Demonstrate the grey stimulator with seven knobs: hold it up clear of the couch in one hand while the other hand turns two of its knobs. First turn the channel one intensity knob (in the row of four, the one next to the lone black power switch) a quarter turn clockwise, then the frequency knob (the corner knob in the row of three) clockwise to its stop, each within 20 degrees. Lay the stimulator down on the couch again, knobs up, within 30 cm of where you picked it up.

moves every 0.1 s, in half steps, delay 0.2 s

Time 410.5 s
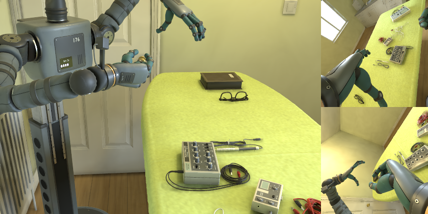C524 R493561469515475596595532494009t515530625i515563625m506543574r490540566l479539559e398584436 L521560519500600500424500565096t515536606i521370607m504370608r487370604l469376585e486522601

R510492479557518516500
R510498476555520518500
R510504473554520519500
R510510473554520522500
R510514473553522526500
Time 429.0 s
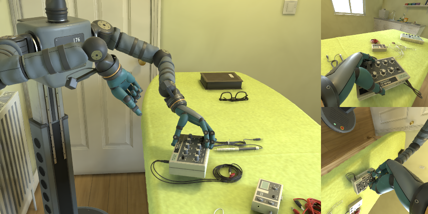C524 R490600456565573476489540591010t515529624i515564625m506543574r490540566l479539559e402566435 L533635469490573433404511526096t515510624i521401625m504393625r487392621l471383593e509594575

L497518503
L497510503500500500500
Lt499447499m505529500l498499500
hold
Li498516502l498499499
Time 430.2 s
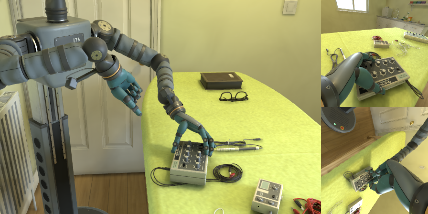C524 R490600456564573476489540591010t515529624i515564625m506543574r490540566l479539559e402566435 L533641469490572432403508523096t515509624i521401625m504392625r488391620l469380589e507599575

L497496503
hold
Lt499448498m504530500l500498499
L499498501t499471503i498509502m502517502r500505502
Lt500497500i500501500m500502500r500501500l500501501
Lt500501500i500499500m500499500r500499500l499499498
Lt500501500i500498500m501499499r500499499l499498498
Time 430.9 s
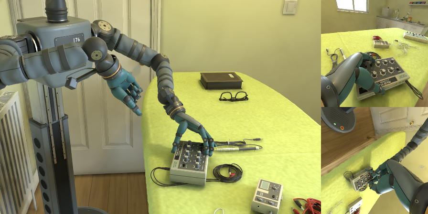C524 R490600456565573476489540591010t515529624i515564625m506543574r490540566l479539559e402566435 L533641469490572432403509523096t515509624i521400625m504392625r488391620l470378587e507599575

Lt500501500i500497500m501498499r500498499
Lt500501500i500497500m501498498r500497498
Lt501507497i500491496m500493495r500492495l500498497
Lt501512494i500488494m500489492r500487491l500498498
Lt503515491i500483490m500487489r500485489l499498497
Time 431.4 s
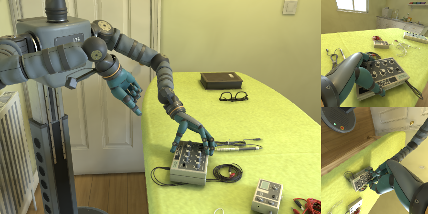C524 R490600456565573476489540591010t515529624i515564625m506543574r490540566l479539559e402566435 L533641469490572431403509523096t514513623i522397625m504388623r488388619l470378587e507599575

L496500501t500514490i500482488m500487489
Lt498508493i500487490r500494494
Lt499504496i500493494m500497498
Lm500502502r500499499
Lm500503503r500502502
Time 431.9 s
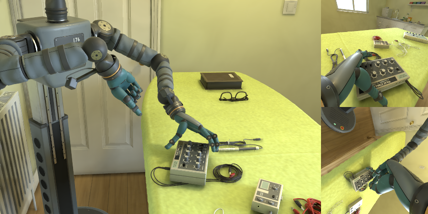C524 R490600456564573476489540591010t515529624i515564625m506543574r490540566l479539559e402566435 L533641469490572432403509523096t515532611i521376613m504371609r488371606l469376584e507599575

L499500501501500501500r500503503
L497504500506500500500
L496506496511498500500
L496506493516498501500
L497504492520498503500
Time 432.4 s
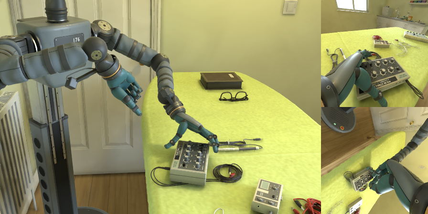C524 R490600456565573476489540591010t515529624i515564625m506543574r490540566l479539559e402566435 L533642469490574433403508523096t515533610i522374611m504373611r488372607l469375583e507598574

L496506490525498503500
L493506490527498504500
L494504492524498504500
L494504494520498503500
L496502496514498500500
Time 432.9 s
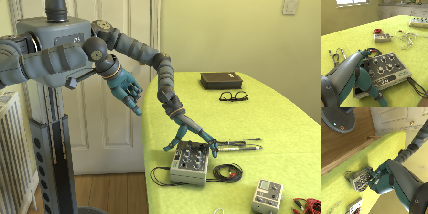C524 R490600456564573476489540591010t515529624i515564625m506543574r490540566l479539559e402566435 L532644467489585449402501522096t515533610i522374611m504373611r488373607l469375583e509595565

L497500497508500500500
Ll500500501
Ll501501502
hold
Ll501502503
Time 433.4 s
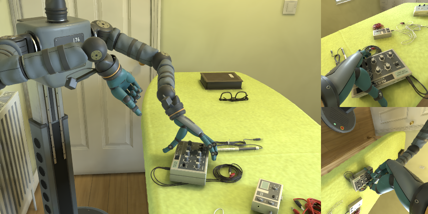C524 R490600456565573476489540591010t515529624i515564625m506543574r490540566l479539559e402566435 L531645466488591459402497521096t516533610i522374611m504373611r488373607l469375583e509593559

Lt499495503i500506504m500505504r500505504l501504504
L497498503l500500501
L496496504t500496503i500505504m500505504r500505504
Li500504504m500505504r500505504l499498498
Li500504503m500505504r499505504l499498498
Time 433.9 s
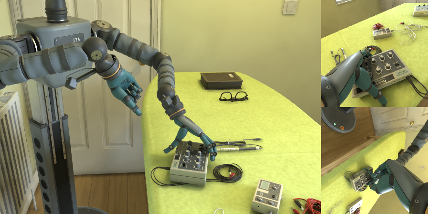C524 R490600456565573476489540591010t515529624i515564625m506543574r490540566l479539559e402566435 L531645466488591459402497521096t515529612i521379614m504377615r488377611l470378587e509593559

Lt500499501i500506504m500506504r499505504
Lt500498501i500507504m500506503r500500499
Lt500497501i500501500m500506503r500499499
Lt500497502m500505503
Lt500496503m499500500
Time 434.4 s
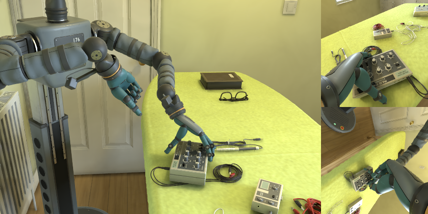C524 R490600456565573476489540591010t515529624i515564625m506543574r490540566l479539559e402566435 L531644466488591459402497521096t515526615i522385619m504386621r488382614l469375584e509592559

Lt500496503
Li500499499
Lt500498501
Li500498499
Lt500499501
Lt500499501i500498499
hold
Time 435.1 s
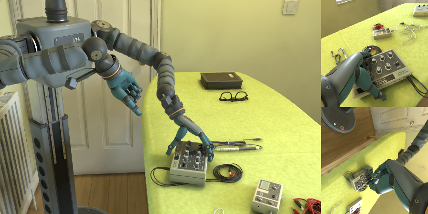C524 R490600456565573476489540591010t515529624i515564625m506543574r490540566l479539559e402566435 L531645466488591459402497521096t515520619i522382617m504386621r487380614l469375584e509593559

Lt500499500
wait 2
Lt500501499i499501500m500501500r500501500l500501501
Lt500491503i499507503m500505501r500502501
Lt501476506i499513505m500509502r500503501
Lt502463505i500519506m500513502r500504502
Lt501469503r500504502l500499499
Li500516504m500512502
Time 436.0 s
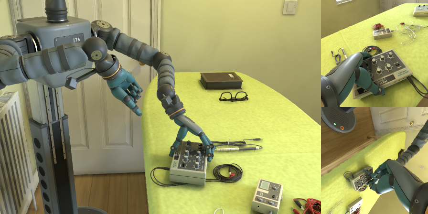C524 R490600456565573476489540591010t515529624i515564625m506543574r490540566l479539559e402566435 L531645466488591459402497521096t516508622i521388619m504388621r488383615l469376585e509593559

Lm500513502r500503501
L499498501i499517505m500514503l500501501
L499492501t500472502
L499482501499502499500t500471501i500518505m500515502r500500501
L499464499499508496500
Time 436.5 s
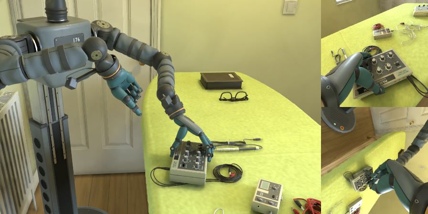C524 R490600456565573476489540591010t515529624i515564625m506543574r490540566l479539559e402566435 L531645467488591459402497521096t516506623i521389619m504389622r488387616l469376585e509593559

L496448496500512492500
L493442493500520489500t501469501m501513502r500503501e510468498
L493440490500526486500
L494438489500530483500
L494442489500532483500
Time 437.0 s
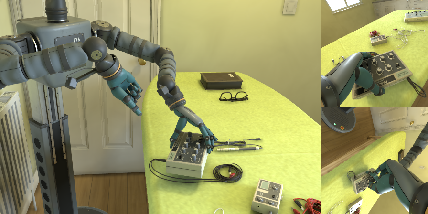C524 R490600456565573476489540591010t515529624i515564625m506543574r490540566l479539559e402565435 L530634465490591461406504533096t515507623i521390620m503390622r488387617l469376585e510588561

L493448490500532483500
L493452490500530483500
L493460490500530483500
L491470489500532483500
L494478489500530483500
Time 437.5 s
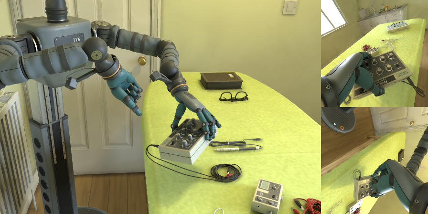C524 R490600456564573476489540591010t515529624i515564625m506543574r490540566l479539559e402565435 L529621461494593464421518559096t515507623i521390620m503390622r488387617l469376585e512581562

L494480489500530483500e501486493
L493480490500532483500t502468501r499500500e501484493
L493482490500532483500e501482493
L493482490500530483500e500486492
L490482490500530483500e500484489
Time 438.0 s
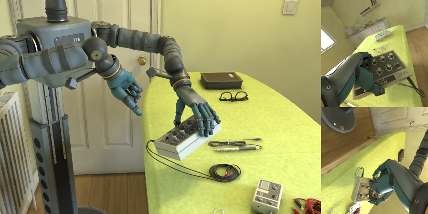C524 R490600456565573476489540591010t515529624i515564625m506543574r490540566l479539559e402565435 L528616458498594466447528580096t515507623i521390620m504390622r487387617l469376585e513577562

R509502503 L490480490500532483500
R520504503 L493482490500530483500
R540508502 L494482492498528484500
R555512504 L493484493498526484500
R561514504 L494486494498520487500t499468501i499516504
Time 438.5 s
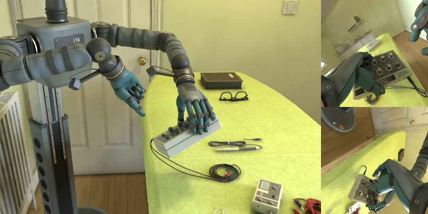C524 R494600456564573476489540591010t515529624i515564625m506543574r490540566l479539559e404566436 L527612454503594466477534591096t516507623i521390620m504390622r487387617l469376585e513573560

R558512504 L496490499499514493500
R544508504 L496494501500506497500
R525504503
R509500503
hold
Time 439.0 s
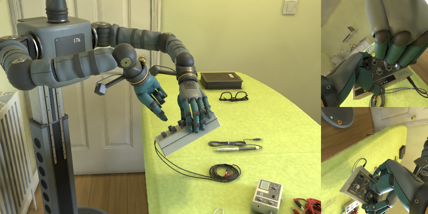C524 R509604456564573476488540591010t515529624i515564625m506543574r490540566l479539559e419567442 L527610453505594465492535593096t516507623i521390620m504390622r487387617l469376585e513573559

hold
hold
Lm501513502r501500500
R497498500
hold
R496498501
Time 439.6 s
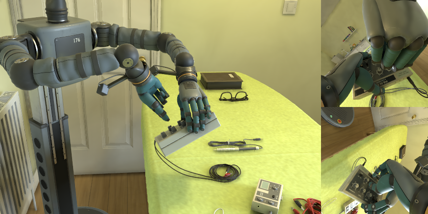C524 R510604456564573476489540591010t515529624i515564625m506543574r490540566l479539559e420567442 L527610453506594465492535593096t516507623i521390620m504390622r488387617l469376585e513573559

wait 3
R500504500
R503510497
R506518497501500501500
R506520497
R506516497501500499500
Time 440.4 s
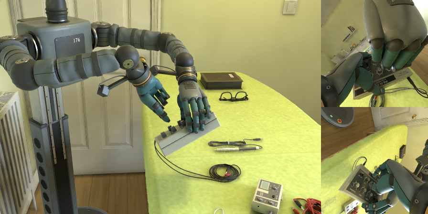C524 R510605455564573476489540591010t515529624i515564625m506543574r490540566l479539559e421568443 L527610453506594465492535593096t516507623i521390620m504390622r488387617l469376585e513573559

R506512497
R501508499
R500506500
hold
hold
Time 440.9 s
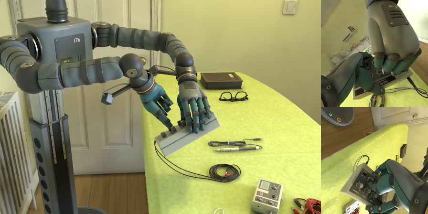C524 R513609454564573477489539591010t515529624i515564625m506543574r490540566l479539559e422570444 L527610453505594465492535593096t516507623i521390620m504390622r488387617l469376585e513573559

hold
hold
hold
R494498503
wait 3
Rt500504500i500496500
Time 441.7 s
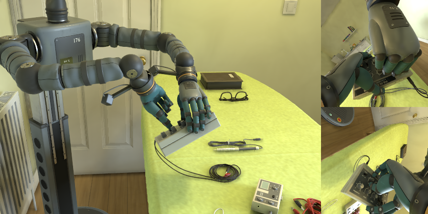C524 R513610454565573477489539591010t515529624i515564625m506543574r490540566l479539559e422570444 L527610453505594465492535593096t516507623i521390620m504390622r488387617l469376585e513573559

R499498501
Rt500504500i500495500
Rt500504500i500495500
Rt500504500i501495500
Rt500504500i500500499
Rt500504499i501494498r500500499
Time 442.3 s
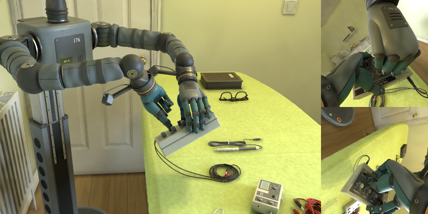C524 R513610454564573477489539591002t515534624i516559626m506543574r490540566l479539559e423570444 L527610453505594465492535593096t516507623i521390620m504390622r488387617l469376585e513573559

Rt501510496i502488496m500500497r500500497l500500498
Rt502514494i503483494
Rm500500497r500500497l501500497
R496500501500502500500t501515495m500500497r500500497
R494500503507512496500m500500497r500500497l501501498e496500496
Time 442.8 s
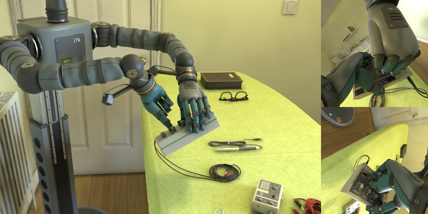C524 R513609454565573477489539591000t515536624i516557625m506543571r490540564l479539557e423570444 L527610453505593465492535593096t515507623i521390620m504390622r488387617l469376585e513573559

R494500503513524490500m500500497r500500497l500500498
R493500501517532488500
R494502503521538487500t503515495i502486495m500500497r500500497l500500498
R497500503524542484500
R497500503525544483500m500500497r499501498l500501498
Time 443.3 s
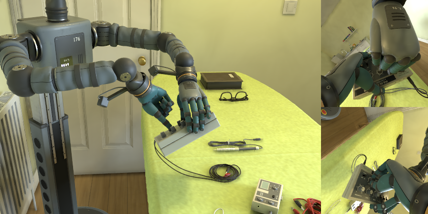C524 R513610454564571472509529595000t514535624i516557625m506544567r491540559l479539554e418571441 L527610453505593465492535593096t516507623i521390620m504390622r488387617l469376585e513572559

R496500501525546483500
R496498501528550483500t506516495m500501498r500501499l500501499e476504490
R497500503529552481500e480518495
R499500504529552481500m500501499r500502499l500501499e483542500 Lt498468501i500515504m501514503r499500500
R499498504529552481500
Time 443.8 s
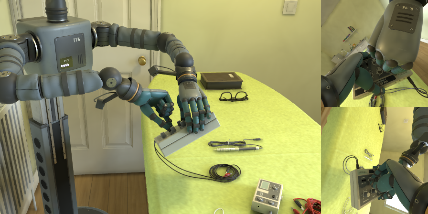C524 R513610454561570462553501585000t513536624i516556625m506544564r490541557l478541552e409575437 L527610453506593465492535593096t516507623i521390620m504390622r488387617l469376585e513573559

R499498504529552481500
R499498504529552481500
R500500503529552481500t507515495
R499500501527550481500
R499498501525548483500
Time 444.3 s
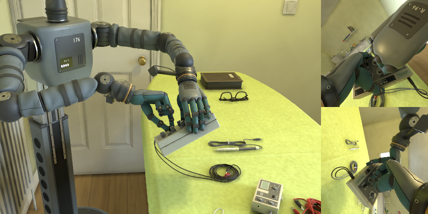C524 R513610454552572454583469546000t513536624i516556625m506545563r490542556l478542551e406589440 L527610453506594465492535593096t515507623i522390620m505390623r487386617l469376585e513573559

R499498501524544484500
R499498501522540486500
R499498501520534488500
R499500501515530490500 Lt500467501i498515504m499514502r501500500
R497500500508518494500
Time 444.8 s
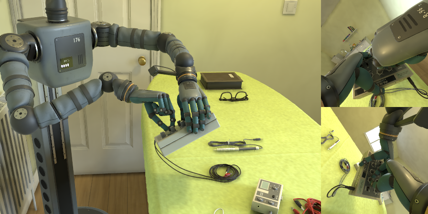C524 R513609454544576452587450500000t514536624i516557625m506545563r490542556l478542551e412604449 L527610453506594465492535593096t515507623i522390620m505390623r487386617l469376585e513573559

Rt507515495i502487495r500501500
hold
hold
hold
hold
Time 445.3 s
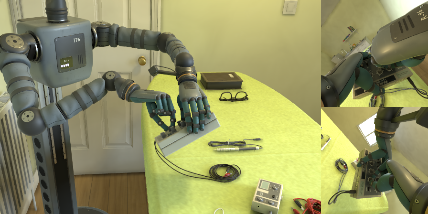C524 R513610454541577451584447488000t516536624i517557625m506545563r490543556l478542551e415607453 L527610453506594465492535593096t515507623i521390620m504390623r488386617l469376585e513573558

Rt504511496i501489496
Rt501504499i500496499
Rt500499500i500501500
Rt500499500 Lt501467501
Rt500498500i500501500
Rt500497500i500502500 Lr500503501
